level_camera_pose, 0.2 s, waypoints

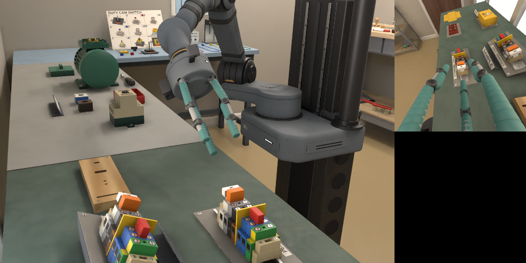R 41 282 728, 32 57 -76, -69 -41 -60, 59. Base. Camera 437, 0 35 94, 100 -1 0
R510570432532557424431459440059 B500500500

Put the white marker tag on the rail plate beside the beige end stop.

R508563436532558425432459439099
